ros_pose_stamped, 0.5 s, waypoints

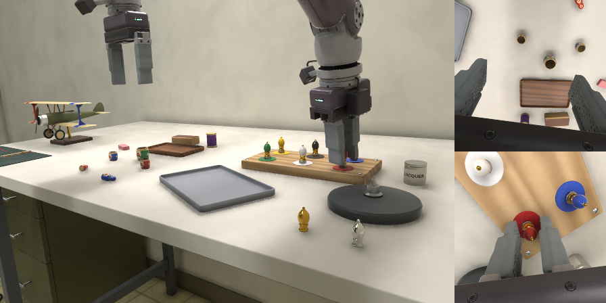R 664 -143 44, 18 1 -98, 96 -22 17, 24. L 485 234 189, 0 0 -100, 0 100 0, 94. Camera 103 -427 188, 68 70 -21, 71 -71 -4
right_pose: {position: {x: 0.6637, y: -0.1426, z: 0.0440}, orientation: {x: 0.777, y: 0.623, z: 0.075, w: 0.051}}
right_gripper: {position: 0.0241}
left_pose: {position: {x: 0.4849, y: 0.2340, z: 0.1885}, orientation: {x: 0.000, y: -1.000, z: 0.000, w: 0.001}}
left_gripper: {position: 0.0940}

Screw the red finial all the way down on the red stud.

right_pose: {position: {x: 0.6631, y: -0.1423, z: 0.0435}, orientation: {x: 0.292, y: 0.952, z: 0.033, w: 0.084}}
left_pose: {position: {x: 0.4847, y: 0.2347, z: 0.1884}, orientation: {x: 0.000, y: -1.000, z: 0.000, w: 0.001}}
